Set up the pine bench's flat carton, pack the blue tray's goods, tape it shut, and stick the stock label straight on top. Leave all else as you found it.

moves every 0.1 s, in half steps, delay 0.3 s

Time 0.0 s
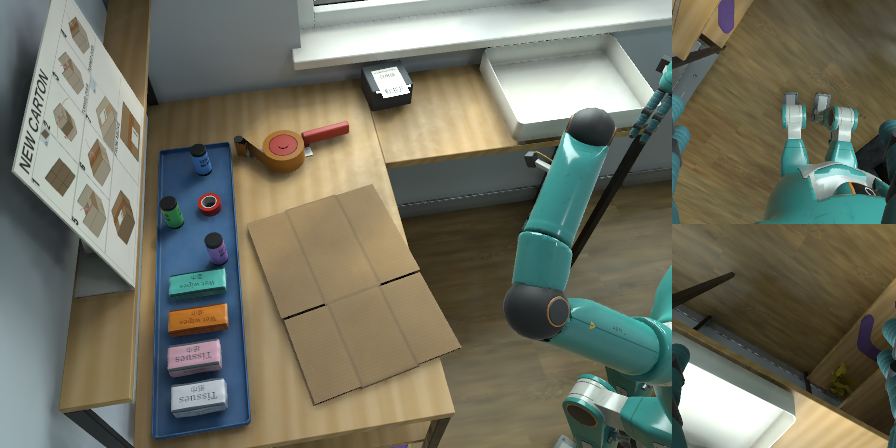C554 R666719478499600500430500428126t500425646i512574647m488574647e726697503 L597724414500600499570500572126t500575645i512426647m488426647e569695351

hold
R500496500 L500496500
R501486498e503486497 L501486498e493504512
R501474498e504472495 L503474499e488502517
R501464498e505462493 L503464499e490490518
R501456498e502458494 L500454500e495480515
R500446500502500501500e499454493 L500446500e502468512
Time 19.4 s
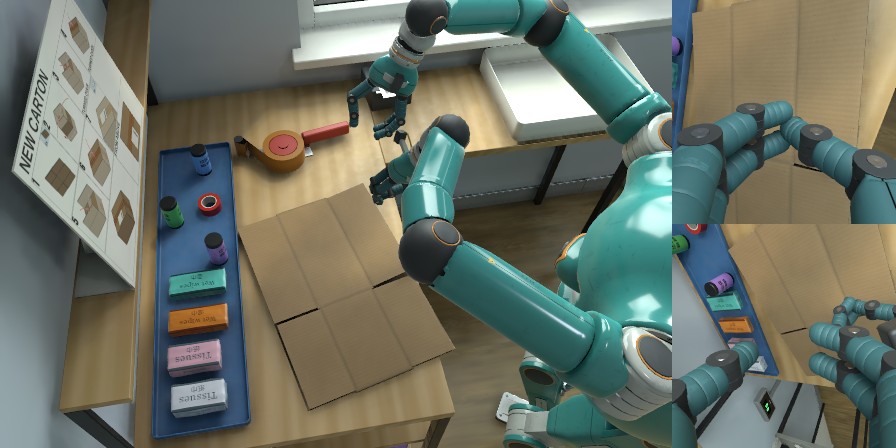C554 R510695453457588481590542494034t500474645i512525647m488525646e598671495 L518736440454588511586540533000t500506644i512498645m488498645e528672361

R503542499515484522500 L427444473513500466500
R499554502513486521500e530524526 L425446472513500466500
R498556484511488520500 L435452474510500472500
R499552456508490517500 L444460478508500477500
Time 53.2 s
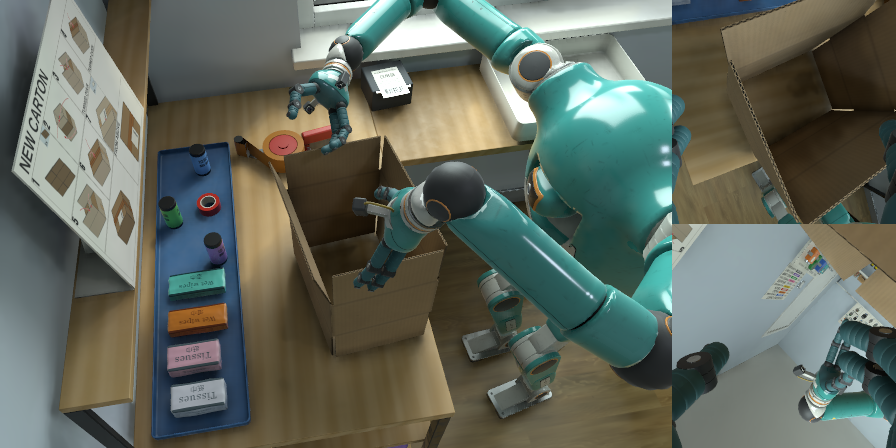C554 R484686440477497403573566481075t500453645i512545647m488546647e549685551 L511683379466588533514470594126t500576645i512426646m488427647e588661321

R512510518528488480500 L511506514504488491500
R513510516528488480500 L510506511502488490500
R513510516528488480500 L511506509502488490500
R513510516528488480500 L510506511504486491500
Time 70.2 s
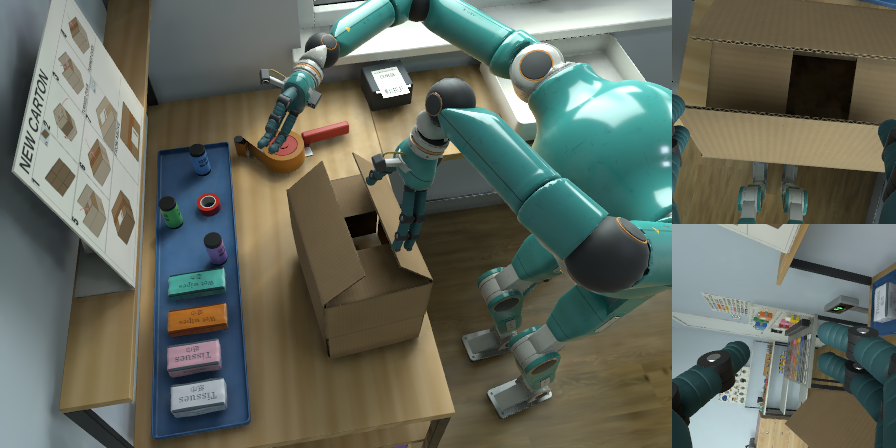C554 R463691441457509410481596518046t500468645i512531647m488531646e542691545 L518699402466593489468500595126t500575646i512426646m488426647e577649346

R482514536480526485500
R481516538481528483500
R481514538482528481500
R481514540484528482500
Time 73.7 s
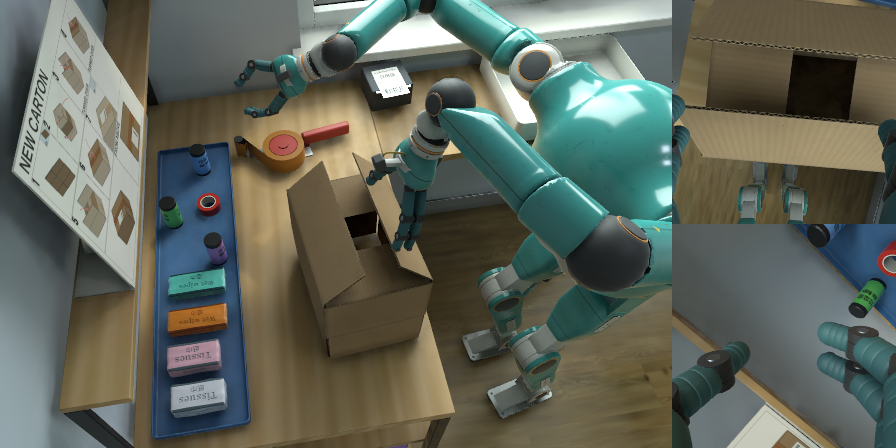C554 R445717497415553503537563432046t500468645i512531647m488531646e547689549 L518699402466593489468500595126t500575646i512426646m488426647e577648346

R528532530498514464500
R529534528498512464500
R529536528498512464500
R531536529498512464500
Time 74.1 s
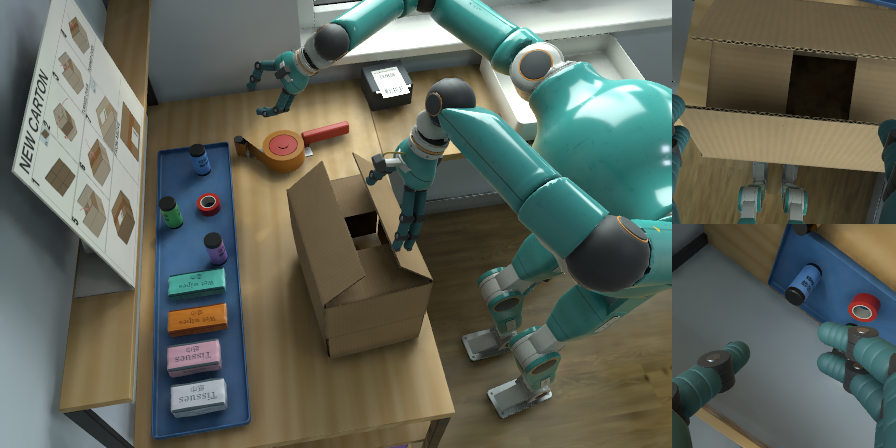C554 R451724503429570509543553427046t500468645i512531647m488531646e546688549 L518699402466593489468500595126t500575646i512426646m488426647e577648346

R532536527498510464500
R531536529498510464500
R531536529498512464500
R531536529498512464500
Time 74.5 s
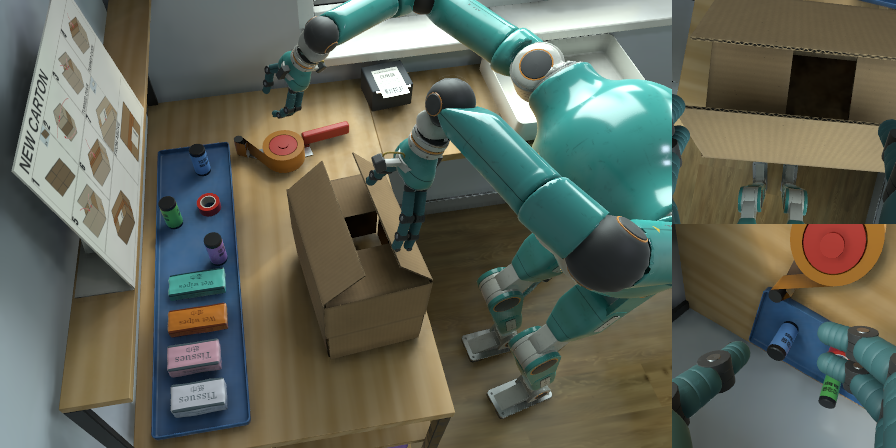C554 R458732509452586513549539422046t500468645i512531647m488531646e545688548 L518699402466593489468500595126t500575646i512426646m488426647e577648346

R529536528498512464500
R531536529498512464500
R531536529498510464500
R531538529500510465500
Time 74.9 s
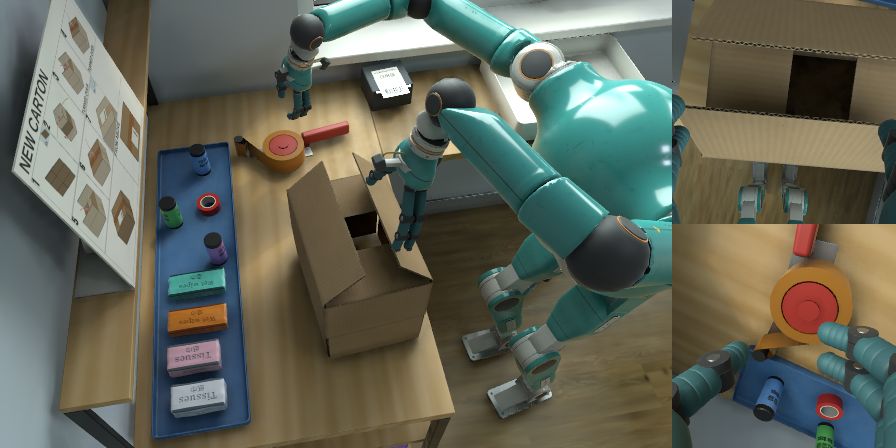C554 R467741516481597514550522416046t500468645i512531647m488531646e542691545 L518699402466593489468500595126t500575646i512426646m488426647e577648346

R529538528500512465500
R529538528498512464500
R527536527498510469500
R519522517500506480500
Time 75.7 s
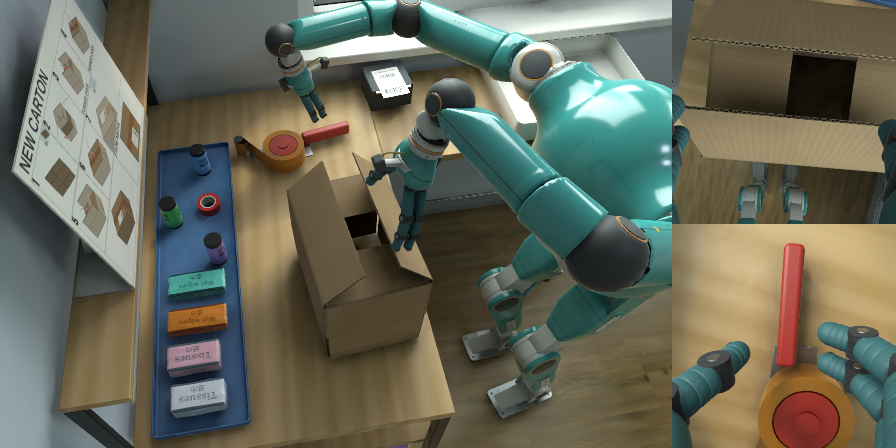C554 R479754526525596512543500410046t500468645i512531647m488531646e536698539 L518699402466593489468500595126t500575646i512426646m488426647e577648346

R500508500500502500500
R500538500500508500500
R499568497500514500500
R497580497500516500500e494530493
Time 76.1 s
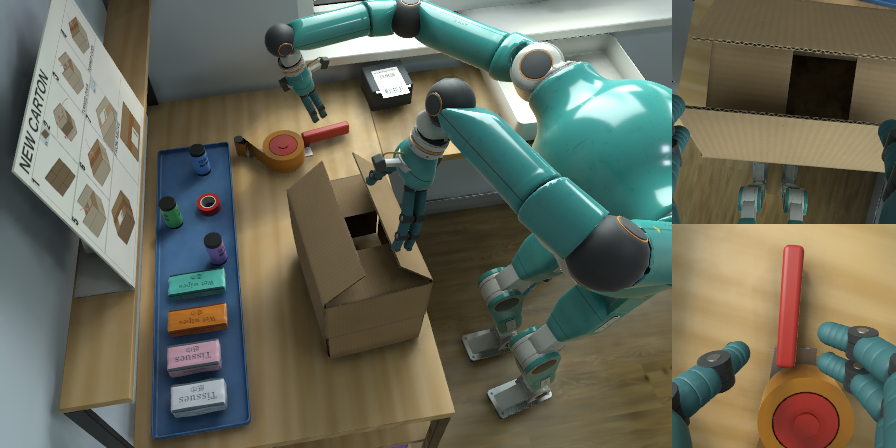C554 R479754526525596511543500410046t500468645i512531647m488531646e536698539 L518699402466593489468500595126t500575646i512426646m488426647e577648346

R496578498500514500500e493528491
R494566498
R494552498
R496532498
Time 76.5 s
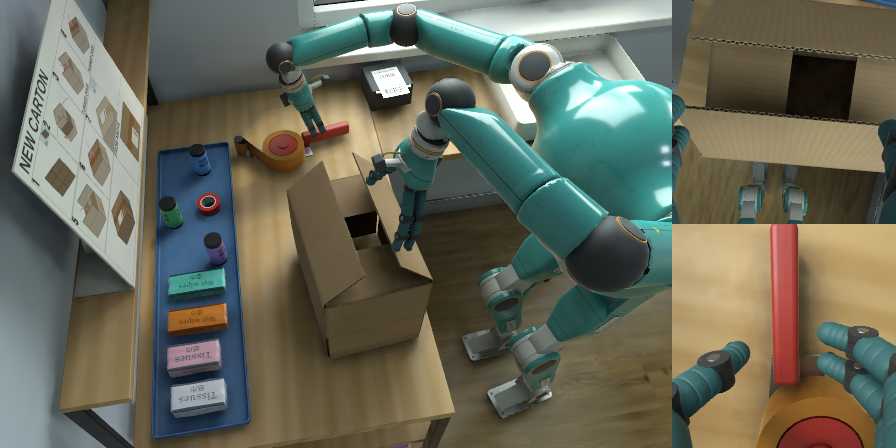C554 R478769526526596509534500406046t500468645i512531647m488531646e535703538 L518699402466593489468500595126t500575646i512426646m488426647e577649346

hold
R500500500
hold
Rt500504500i500495500m500496500
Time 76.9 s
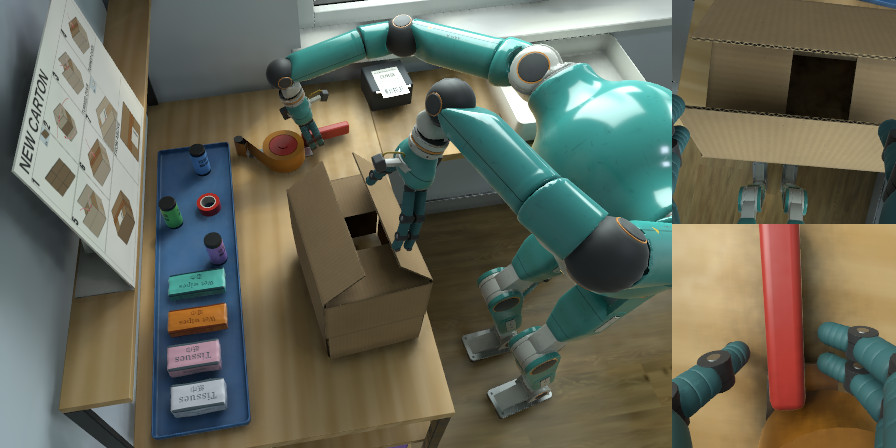C554 R477778525526596509532500405046t500468645i512531647m488531646e534709535 L518699402466593489468500595126t500575646i512426646m488426647e577649346

Rt500505500m500495500
Ri500495500
Rt500505500i500495500m500495500
Rt500505500i500495500m500495500
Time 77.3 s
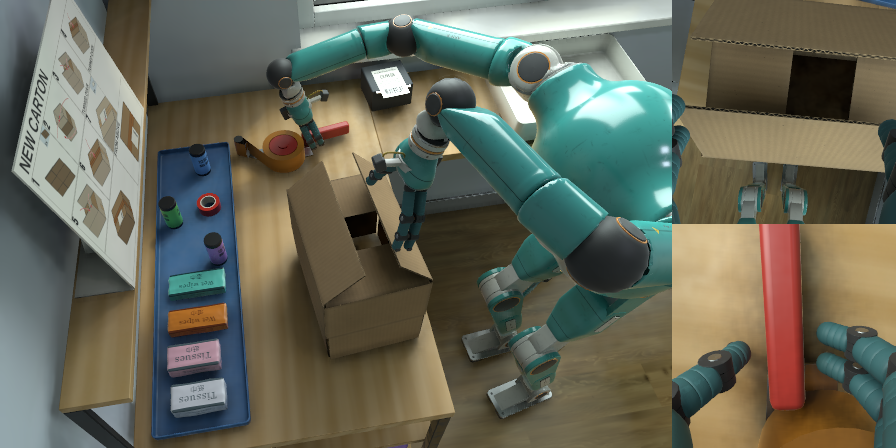C554 R477778525526596509532500405040t500471645i512528647m488528646e534708536 L518699402466593489468500595126t500575646i512426646m488426647e577649346

Rt500505500i500495500
Rt500505500i500495500m500495500
Rt500505500i500495500m500496500
Rt500505500i500495500m500495500
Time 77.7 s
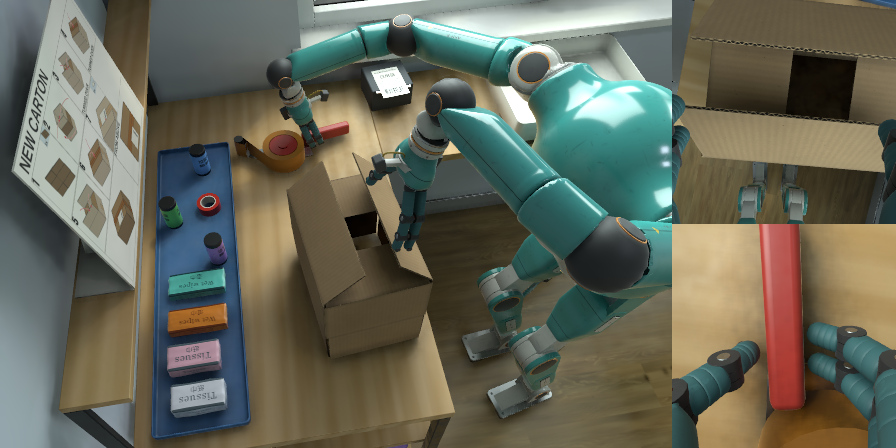C554 R477778525526596509533500405029t500476645i512522647m488523646e534708536 L518699402466593489468500595126t500575646i512426646m488426647e577649346

Rt500505500i500498500m500495500
Rt500505500i500500499m500495500
Rt500505498i500495498m500497499
Rt500514494i500486495m500489496
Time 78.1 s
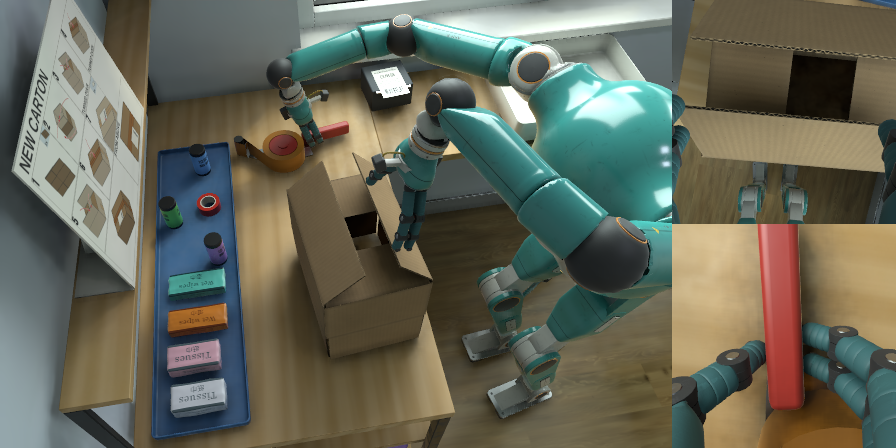C554 R477778525526596509532500405020t500482646i512518647m488518647e534708536 L518699402466593489468500595126t500575646i512426646m488426647e577649346

Rt500523488i500479492m500482492
Rt500525487i500478491m500479491
Rt500526486i500478491
Rt500525487
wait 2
R501494492488510497500
R504490482476518496500
R504488480472520494500
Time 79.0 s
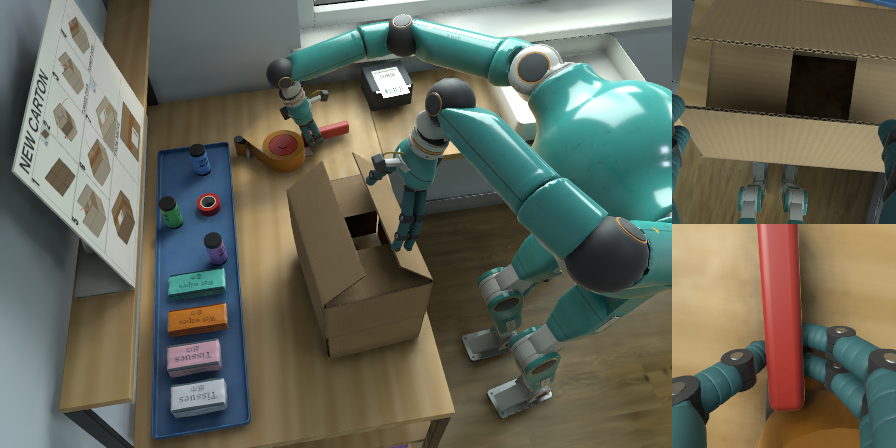C554 R477778525526596509532500405016t500484645i512517646m488517646e534709536 L518699402466593489468500595126t500575646i512426646m488426647e577649346

R506488481470520494500
R507488479469520495500i500477490m500478490
R506488481469522495500
R504488482469522495500
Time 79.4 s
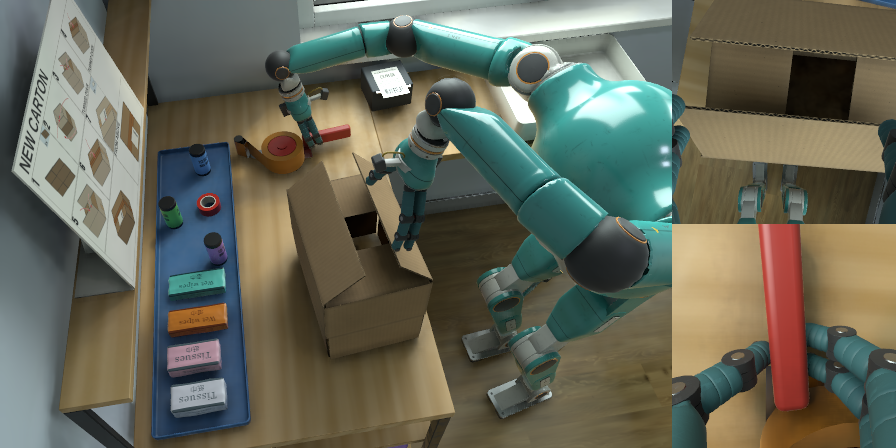C554 R478776521530594486518480404016t500485644i512517647m488518647e535710536 L518699402466593489468500595126t500575646i512426646m488426647e577649346

R502492481470520498500
R500492480470520500500
R499492482469520502500
R499492482469520502500
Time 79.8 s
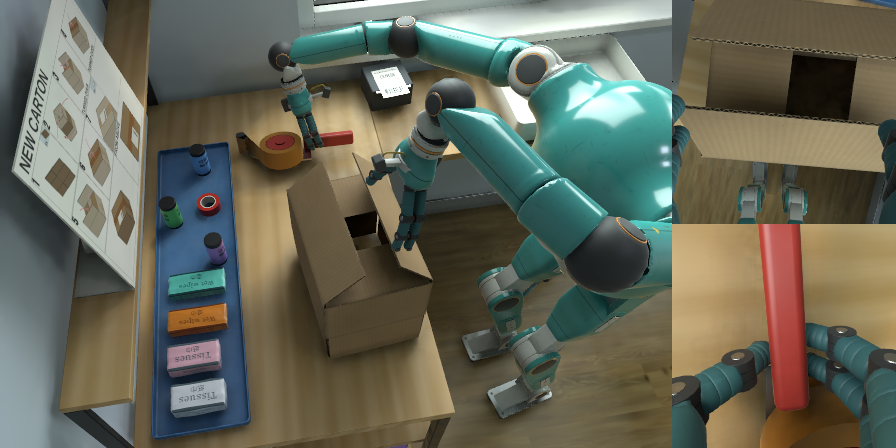C554 R479774516528588461502459409016t500485644i512517647m488517647e537712539 L518699402466593489468500595126t500575646i512426646m488426647e577649346

R499494482469522502500
R498494484470522504500
R498496484471520507500
R497496481471520507500
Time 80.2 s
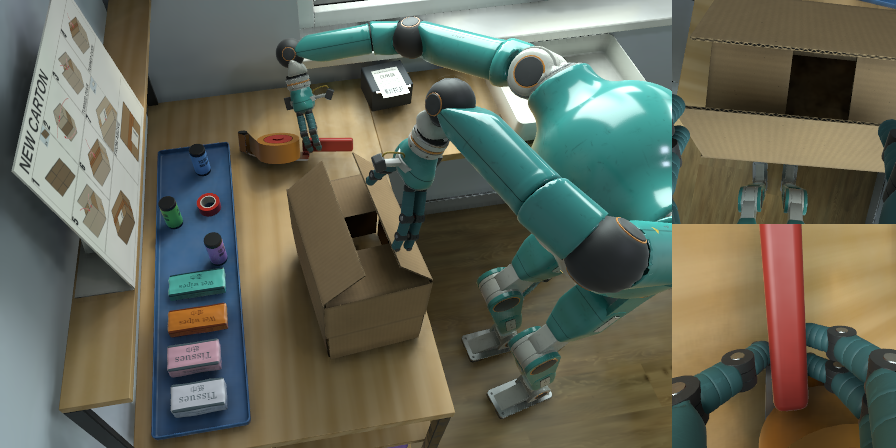C554 R479773512521578441491441419016t500485644i512517647m488517647e540714542 L518699402466593489468500595126t500575646i512426646m488426647e577649346

R496498483470520509500e529514524
R495498482470522509500
R495498482472522510500
R497496481471520511500e540540519
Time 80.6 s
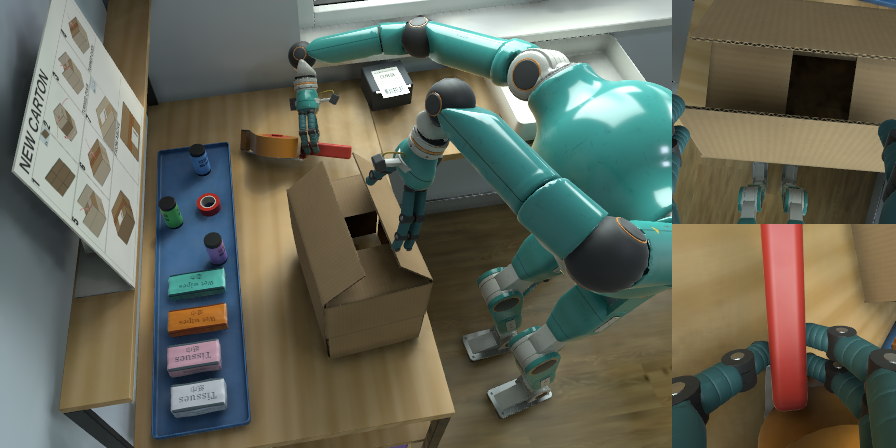C554 R478772507506561421482423439016t500485644i512517647m488517647e547719548 L518699402466593489468500595126t500575646i512426646m488426647e577649346

R499482487473518512500e544542519
R507448494482514507500e543518527
R513420501489506504500e537496529
R510440502e521492518
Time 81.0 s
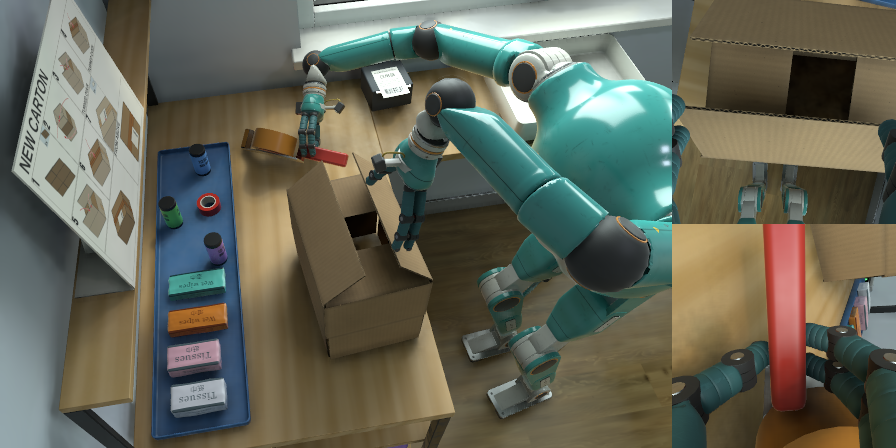C554 R477770503489543411480411459016t500484644i512517647m488516647e555726552 L518699402466593489468500595126t500575646i512426646m488426647e577649346

R504478502
R499496502501500503500
Rm500482492
R500498500
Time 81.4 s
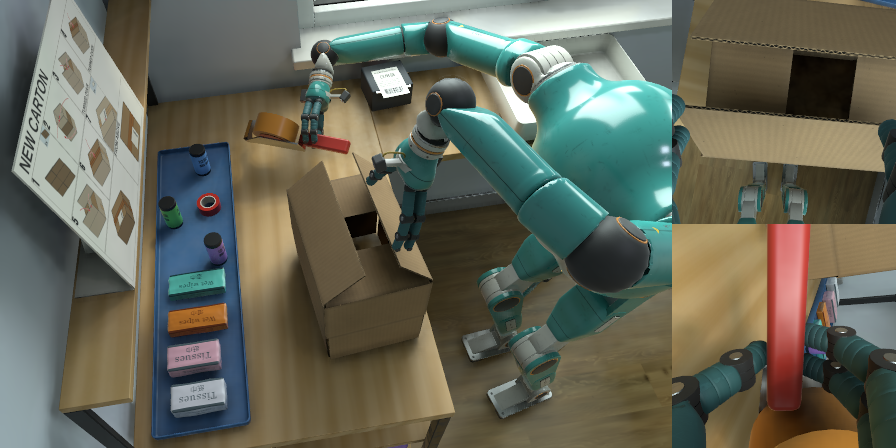C554 R478759503486539409479409464016t500483645i512517646m488515646e561725556 L518699402466593489468500595126t500575646i512426646m488426647e577649346

R499490497 L502498501
R495456487e502498501 L506492502
R491416476e496478505 L508484506
R491398470 L510480507
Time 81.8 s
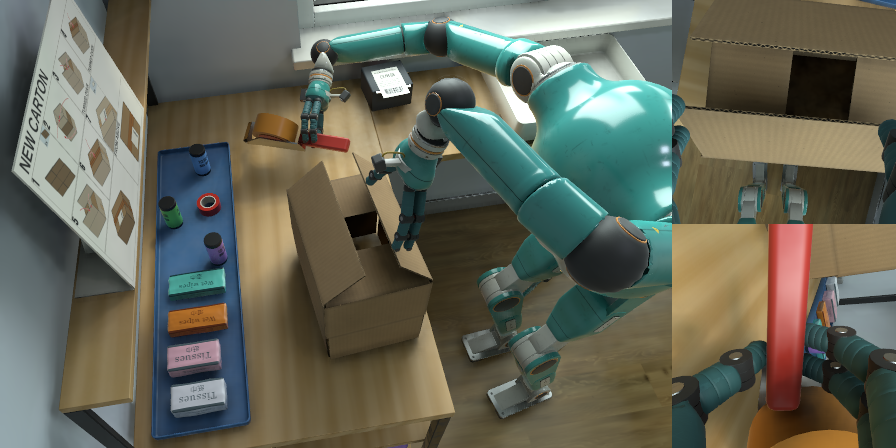C554 R478758503486539409480409464016t500483645i512517646m488515646e560725556 L518699402466593489468500595126t500575646i512426646m488426647e577649346

R492396468 L510480507
R492398468 L510480507
R491398470 L510480507
R489398471e478450495 L510480507
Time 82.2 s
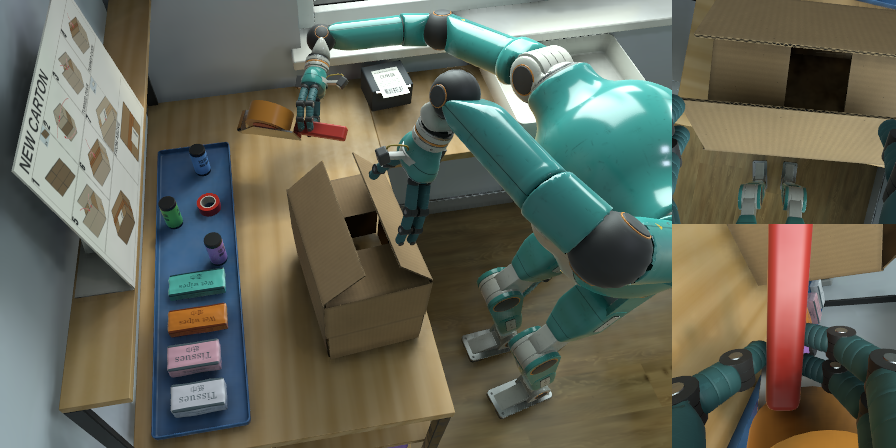C554 R476742498486539409480409464016t500483645i512517646m488515646e560720557 L519695404466593489468500595126t500575646i512426646m488426647e578647346

R489398469e477448492 L510478507
R491400470 L510480507
R491400470 L510480507
R489396471 L510480507
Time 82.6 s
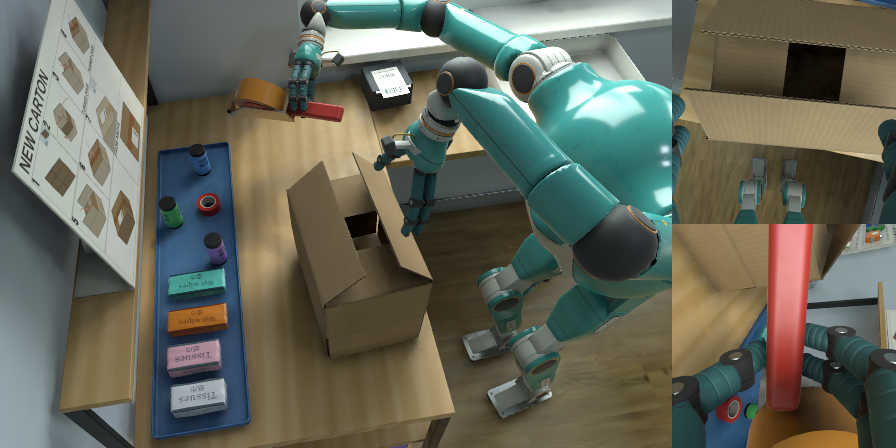C554 R474720491486539409480409464016t500483645i512517646m488515646e556711557 L521691405466593489468500595126t500575646i512426646m488426647e579645347

R489398469 L510480507
R491398470e467462470 L508480506
R492404473e466464468 L508480506
R495438482e480472480 L507488505
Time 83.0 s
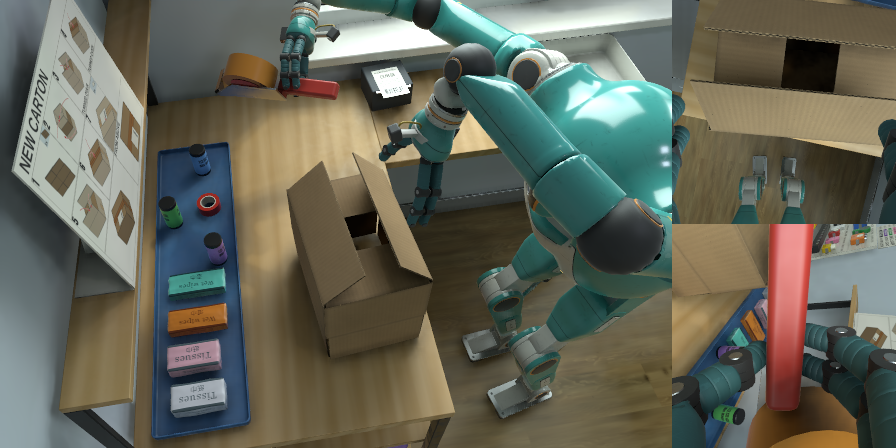C554 R472695484486539409480409464016t500483645i512517646m488515646e548700551 L524686407466593488468500595126t500575646i512426646m488426647e581643349

Re492494492
R500496500
R502496501500500504500 L500498500
hold
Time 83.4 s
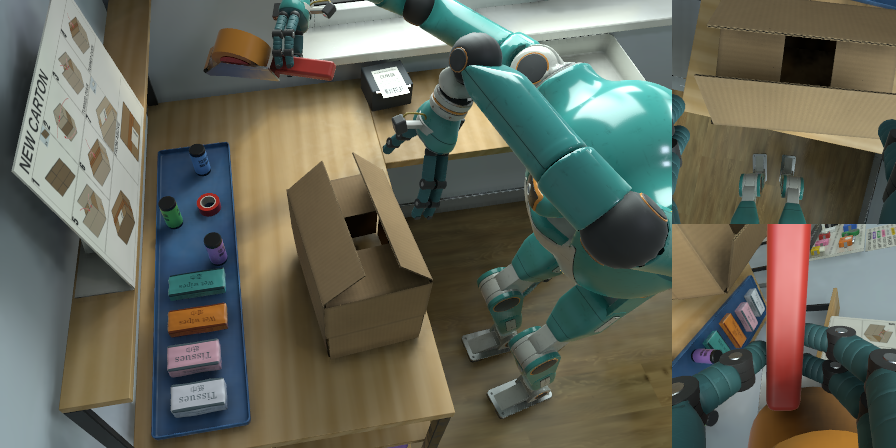C554 R471682480486539409479409464016t500483645i512517646m488515646e543695547 L525684408466593489468500595126t500575646i512426646m488426647e581642350

hold
hold
B500501499
B499504495
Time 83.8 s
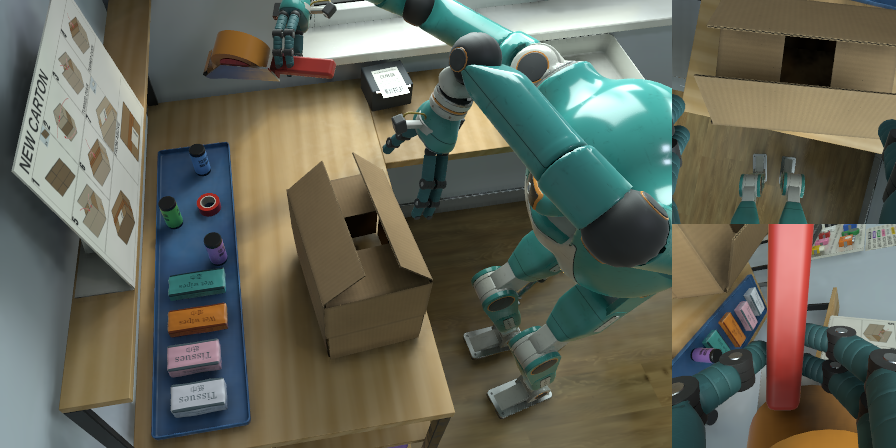C554 R471682480486539409480409464016t500483645i512517646m488515646e543695547 L525684408466593488468500595126t500575646i512426646m488426647e581641350

B498508490
B497512485
B495516481
B494520476
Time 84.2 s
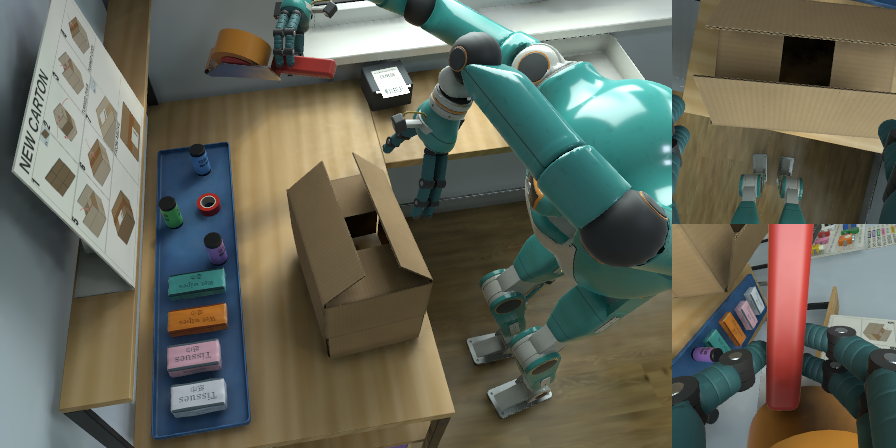C554 R471682481485539409480409464016t500483645i512517646m488515646e544695547 L525684408466593489469500595126t500575646i512426646m488426647e581641350

B494523471
R501496498 B494526468
B493529464
B492532461
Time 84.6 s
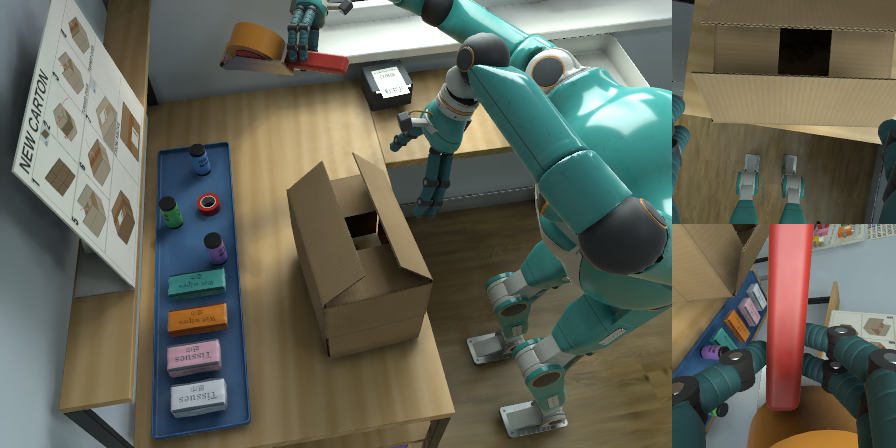C554 R479682484479539410478409465016t500483645i512517646m488515646e554695546 L528684409465593491475500597126t500575646i512426646m488426647e580641347

B492534459
B491536456
B491537454
B491538453
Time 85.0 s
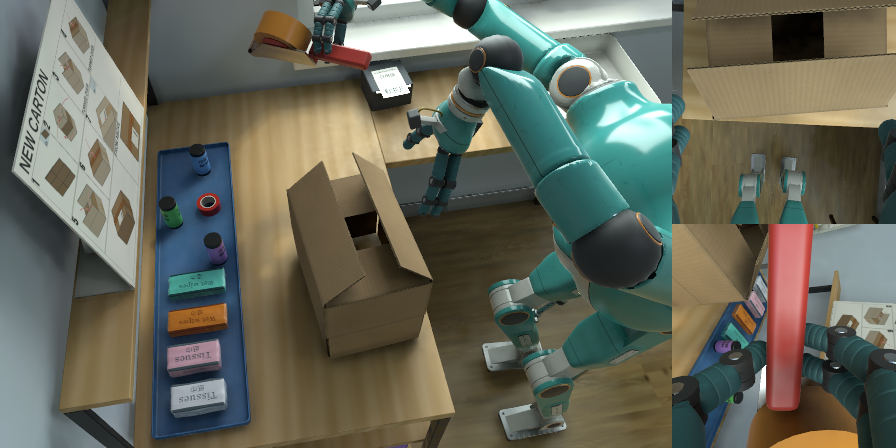C554 R492682490469539413474409468016t500483645i512517646m488515646e572695543 L532684409465593495486500599126t500575646i512426646m488426647e577641343

B491538453
B491538453
B491538454
Ri500478491m500482491 B491537455
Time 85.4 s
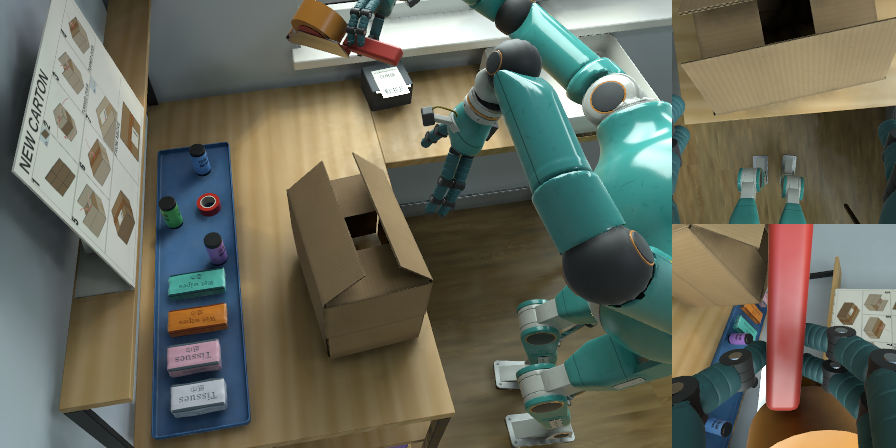C554 R509682495457539418470409472016t500483645i512517646m488515646e596695536 L537684409464593500500500600126t500575646i512426646m488426647e573641337

B491536456
B492534458
B492532461
B493529464
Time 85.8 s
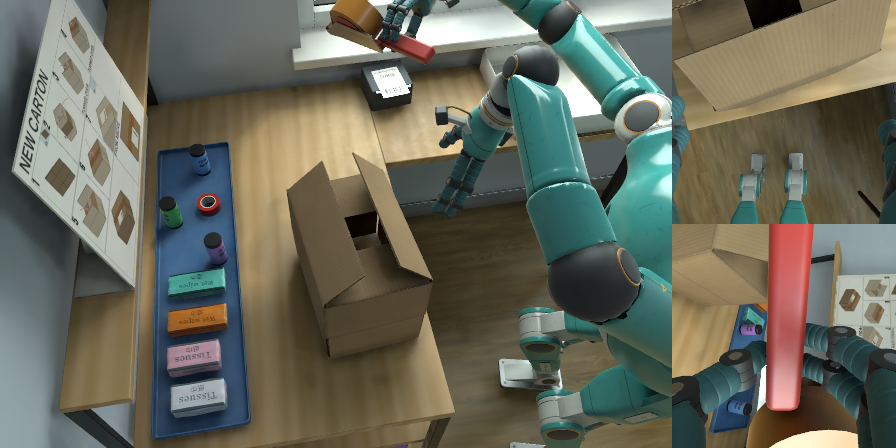C554 R528682498445539426466409477016t500483645i512517646m488515646e624695523 L543684409465593505516500599126t500575646i512426646m488426647e566641331

B493526467
B494523471
B495520475
B496516480
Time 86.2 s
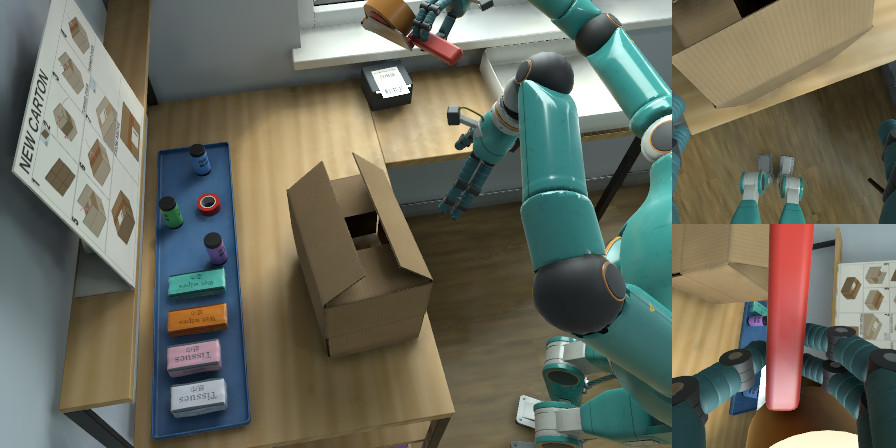C554 R542682498437539433463409481016t500483645i512517646m488515646e640695513 L547684408465593509527500596126t500575646i512426646m488426647e561641328

B497512485
B498508490
B499504495
hold
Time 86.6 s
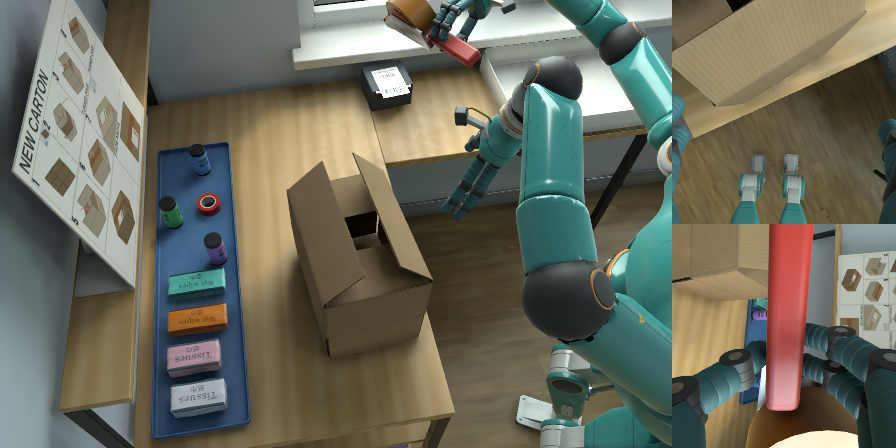C554 R550682497433539437462409484016t500483645i512517646m488515646e649695506 L549684407466593512533500594126t500575646i512426646m488426647e558641327

hold
hold
Re489514500
Re479530498
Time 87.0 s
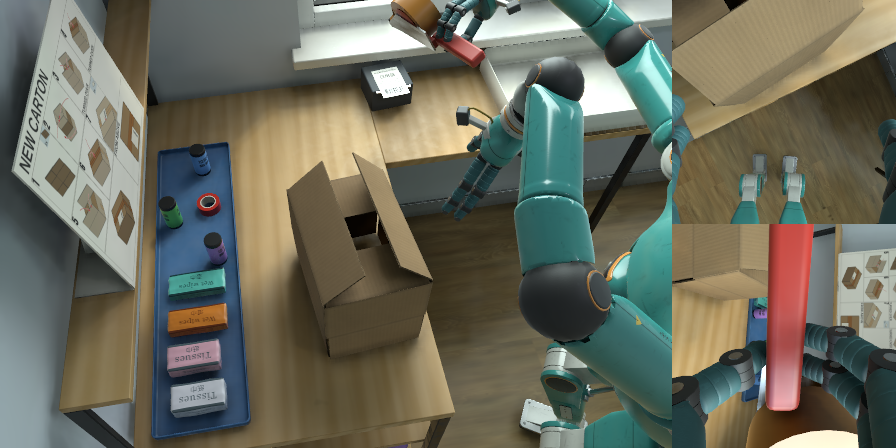C554 R551682497432539438462409484016t500483645i512517646m488515646e650695505 L549684407466593512534500594126t500575646i512426646m488426647e558641327

Re477532497
Re474530495
Re472528494
hold
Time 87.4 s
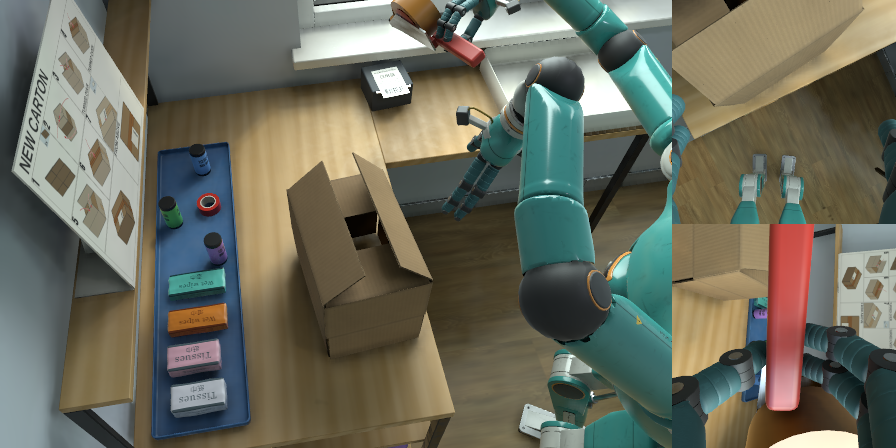C554 R552682497432539438462409484016t500483645i512517646m488515646e646700505 L549684407466593512534500594126t500575646i512426646m488426647e558641327

hold
hold
R486494487493512501500 L485504478508492492500t500493499i500507500m500507500
R471490476482524501500 L468510458516482483500t500488499i500512500m500512500
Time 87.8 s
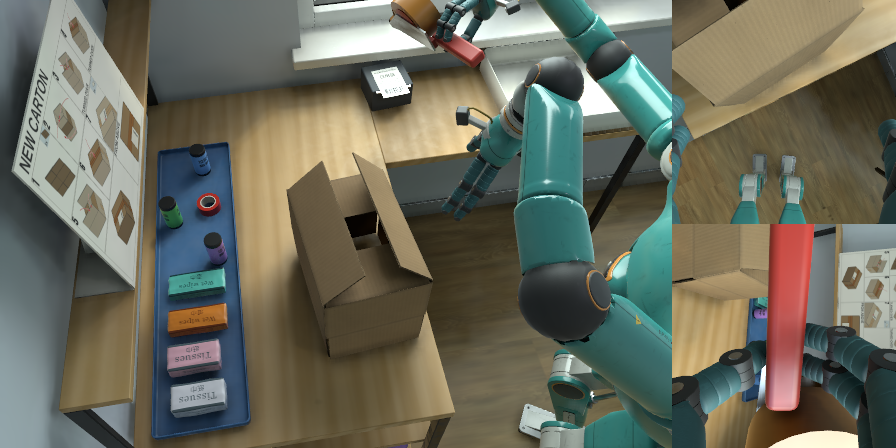C554 R551682497432539438462409484016t500483645i512517646m488515646e643704504 L549684407466593512534500594126t500575646i512426646m488426647e558641327

R464490471478526501500 L461512448520478480500t500489499i500512500m500511500
R466488472478526501500 L463510449520480480500t500491500i500511500m500511500
R467490475478528501500 L465510450520480480500t500493500i500511500m500511500
R467490475478528501500 L465510450519478482500t500494500i500512500m500511500
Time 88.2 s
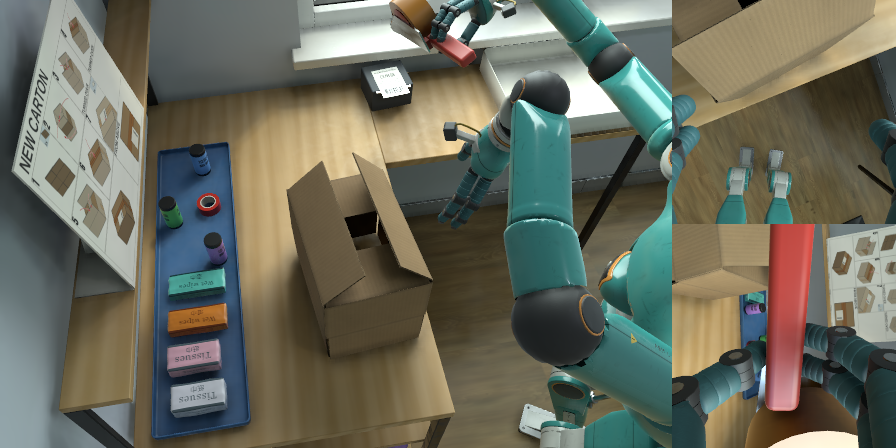C554 R546681494424533443460408500016t500483645i512517646m488515646e645707504 L544685400474595518523488597110t500564645i512437647m488437647e554645316

R465490474478526501500 L465512450519478482500t500494500i500504500m500509500
R464488473476526500500 L463512449520478480500t500493500i500505500m500504500
R459488474476526500500 L465510450520478480500t500493500m500503500e504524432
R458486475477524499500 L468510453519476482500t500497501i500507500m500505500
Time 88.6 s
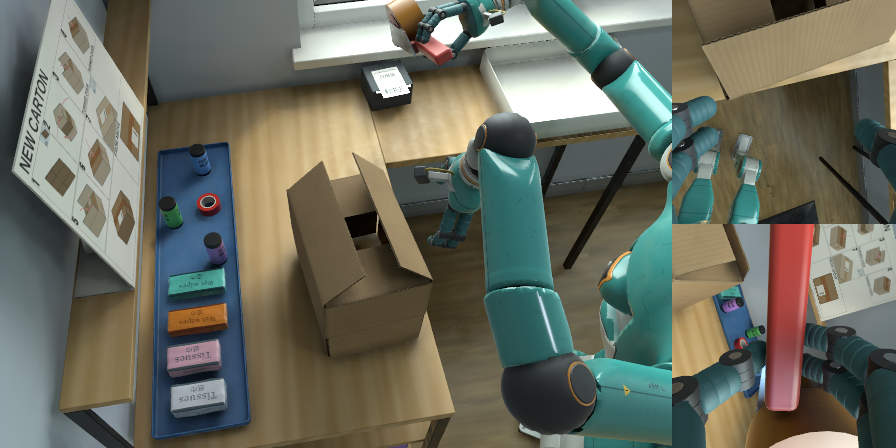C554 R538679488414523455463411525016t500483645i512517646m488514646e647710504 L537687390483594529505472596091t500556646i512449647m488449647e551651301

R458486477475522498500 L472510455519476482500t500501500i500501500m500502500
R455490478475522498500 L473510456517476481500t500501500i500501500
R453490477476520496500 L474508458517474481500t500488500i500508500m500509500
R452486479474518495500 L476508461517474481500t500497500i500499500m500499500
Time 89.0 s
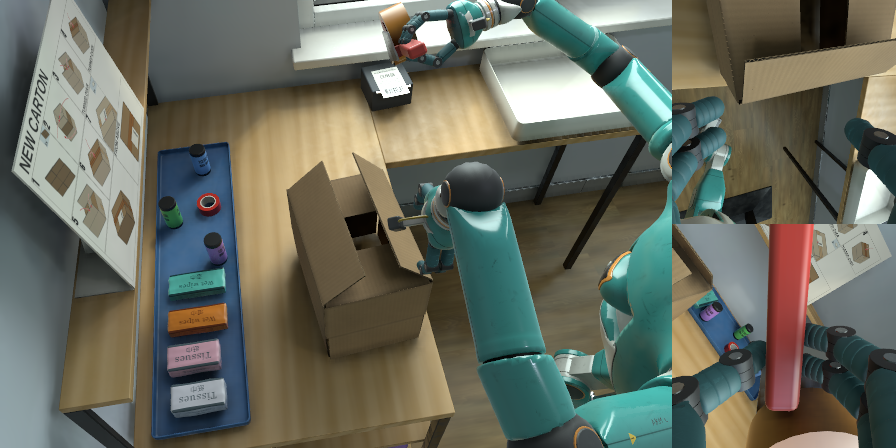C554 R530676484408518466467417546016t500483645i512517646m488515646e647708504 L530689381490592539486460591081t500551646i512453647m488453647e552656289

R452486481474516495500 L478508460517474481500
R451488483475514493500 L482506462517472481500
R449486482475514493500 L483506464516472483500
R448486484474512495500 L484506467514472482500
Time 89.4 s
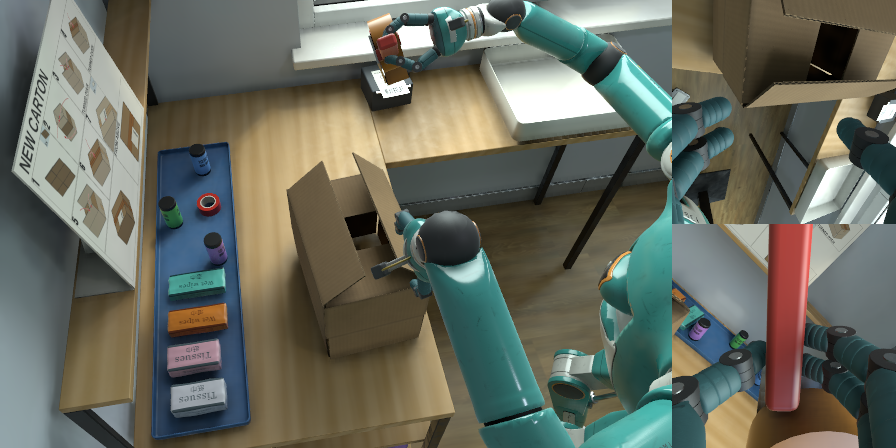C554 R518674479404515477473432568016t500483645i512517646m488515646e637705502 L524691371495586550460452578076t500547646i512454647m488454647e555662275

R449488487474512495500 L485506469514472482500
R451490487472510494500 L485506474514472482500
R456490490474508495500 L486508481512472481500
R459494493473506497500 L487508490513472480500
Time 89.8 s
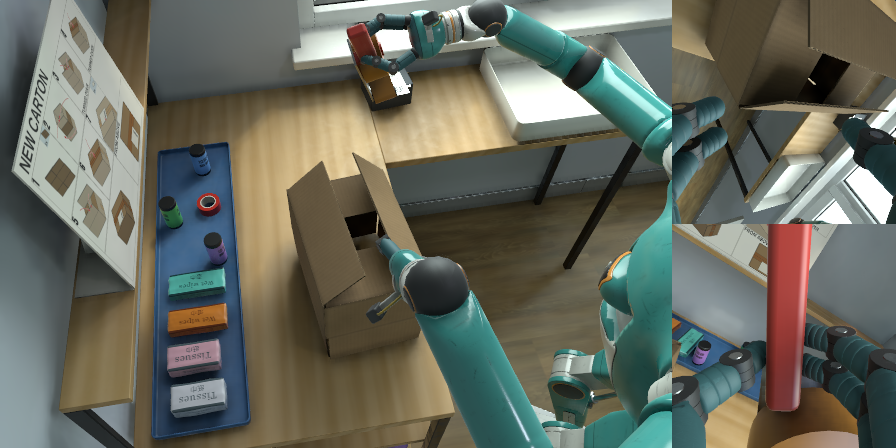C554 R506672476403515483478450583016t500483645i512517646m488515646e624704497 L521693364495581559438451561080t500549646i512452647m488452647e559666267

R464496497472504499500 L488508497513472480500
R470496500471504501500 L489506504513474480500
R475498502471502501500 L491506511511474479500
R477500503471500502500 L491508516511474479500
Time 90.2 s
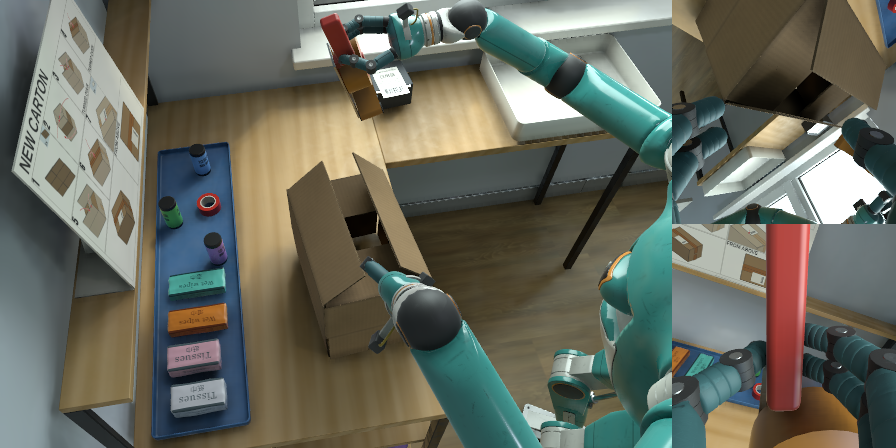C554 R497670474402514484480470593016t500483645i512517646m488515646e615705492 L518694362493576565420457541080t500549646i512452647m488452647e562668263

R480500506470500504500 L493508521511474479500e498496506
R482502507470500504500 L493508525510474478500
R485504509470498504500i500479492 L494506530510474478500
R487504510469498506500 L493508532512474477500
